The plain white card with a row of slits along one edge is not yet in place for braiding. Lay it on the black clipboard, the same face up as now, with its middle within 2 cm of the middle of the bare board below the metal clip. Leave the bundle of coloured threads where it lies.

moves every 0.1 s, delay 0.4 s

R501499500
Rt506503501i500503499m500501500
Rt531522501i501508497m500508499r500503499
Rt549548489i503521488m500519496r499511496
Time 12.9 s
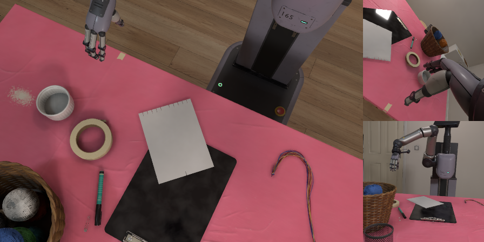C572 R460662351500600500456500410081t513490603i518589604m503590605r489590602e535589368

Rt544570472i504527481m500530487r497524487
Rt512577460i504524481m500529483r496526483
Rt490556467i502514486m500516489r497519486
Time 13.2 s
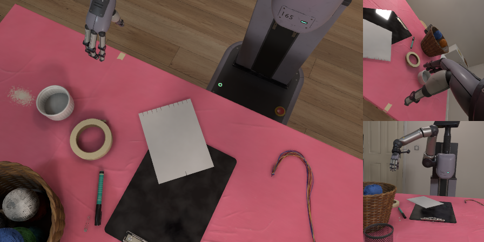C572 R460662351500600500456500410081t513490603i518589604m503590605r489590602e535589368

Ri501505494m501508493r498510490
Rm501505496r499505495
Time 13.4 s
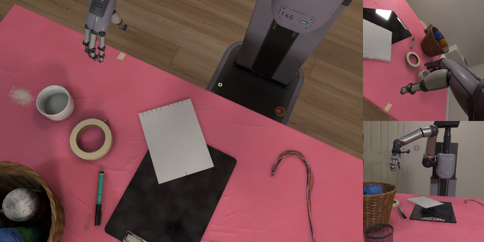C572 R460662351500600500456500410078t541507604i519597601m503598605r489593601e535589368

Rt494504499i500500499m500504496
Rt495503500i500500499r500501499e499496507
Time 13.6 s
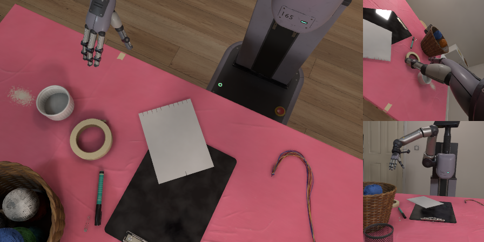C572 R460662351500600500456500410049t568555581i521615588m503618595r487611592e535589368

Re497491518
Ri500501499e495486529
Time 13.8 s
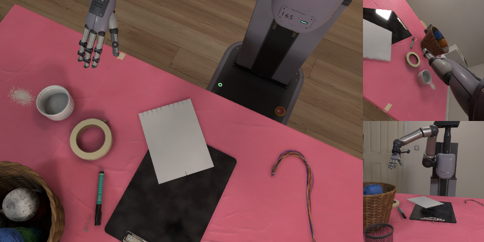C572 R460662351500600500456500410027t554582565i522619584m503624590r486619584e535589368

Rt499501499i501504495m500499500e494485534
R508503494m500503496
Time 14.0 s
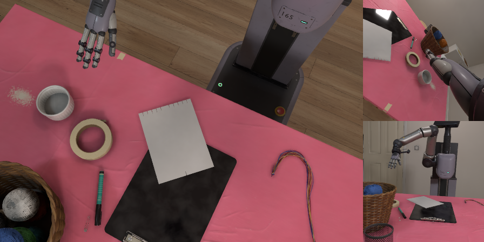C572 R460662351500600500456500410026t550585563i522618585m504629586r485622582e535589368

R518508485500499500500e510498501
R530516473500498500500e519503487
